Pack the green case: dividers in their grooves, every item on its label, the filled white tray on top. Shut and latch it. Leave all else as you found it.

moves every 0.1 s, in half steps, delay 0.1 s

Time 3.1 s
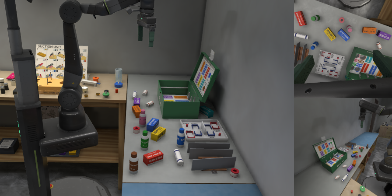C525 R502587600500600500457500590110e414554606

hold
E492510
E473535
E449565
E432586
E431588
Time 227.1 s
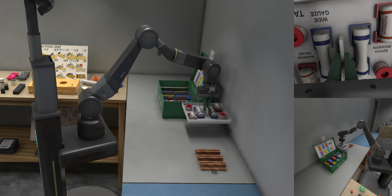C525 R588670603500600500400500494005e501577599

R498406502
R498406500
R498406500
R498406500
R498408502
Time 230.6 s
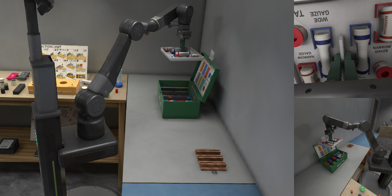C525 R558619686500600500482500598005e484579634

R492576527502514500500
R494582511500506500500
R498586502500502500500
R498586498
R499586496
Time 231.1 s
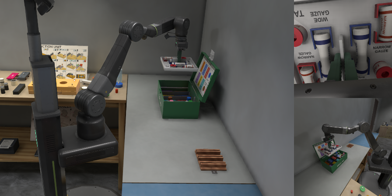C525 R556640694500600500494500600005e483580637

R499586496
R498588498
R498584498
R498568498
R499550496
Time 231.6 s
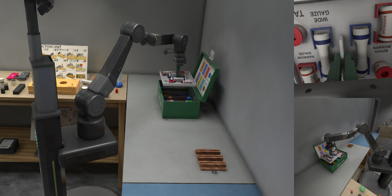C525 R556664694500600500494500600005e485583639

R499524496
hold
R500496498
hold
hold
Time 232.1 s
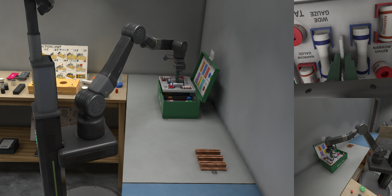C525 R556672694500600500494500600005e486584640

R498496498
R499496496
hold
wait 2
R498506498
R498518498
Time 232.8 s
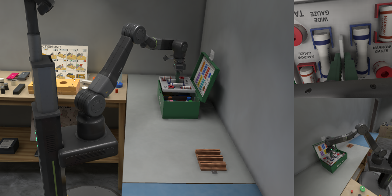C525 R556672693500600500494500600005e486584640

R498524498
R498522498
R499522496
R499524496
R500524498
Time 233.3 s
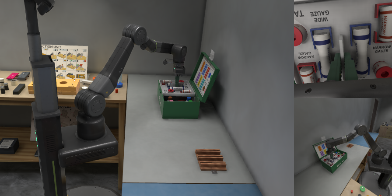C525 R556679693500600500494500600005e487586641

R500524498
R498524498
R498520498
R498510498
hold
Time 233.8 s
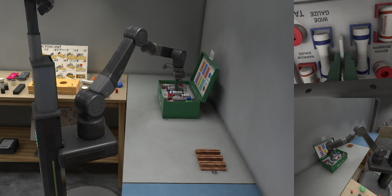C525 R556686693500600500494500600005e489588643

hold
hold
R498498498500500500511
hold
R498498498
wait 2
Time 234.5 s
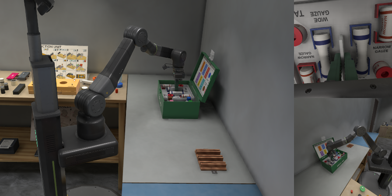C525 R556686693500600500494500600005e489588643

hold
R500494498
R500474498
R500448498
R503420496
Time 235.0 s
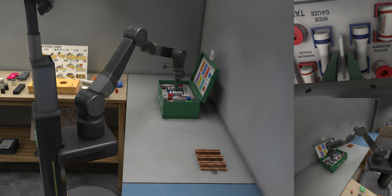C525 R556683693500600500494500600016e488587642

R509404493500500500540
R524398489500500500540
R534402487500500500540
R542404486500500498540
R547406485501500494540
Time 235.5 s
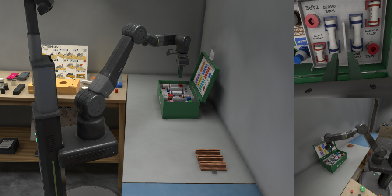C525 R561660692500600500494500600016e487584638

R553410482502500488540
R561414481501500480526
R567422482502500472500
R570432480501500466500
R567440482501500464500
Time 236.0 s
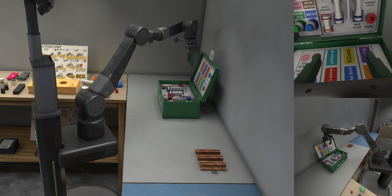C525 R577637688514599501494500600082e491585636

R565446483503500464500
R563452483503500464500
R559454482501500466500
R544462486502500472500
R530474490501500480500
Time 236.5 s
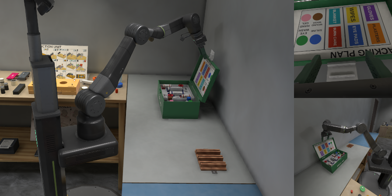C525 R596622683547588503494500600082e490583633

R515486494
R505494497501500496500
hold
hold
R522506501
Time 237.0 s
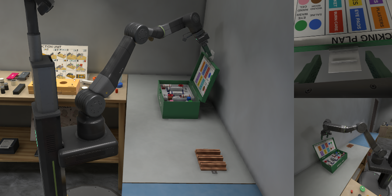C525 R599620682553585503494500600082e490582632

R546516503
R550528501
R536526499
R516514498
hold
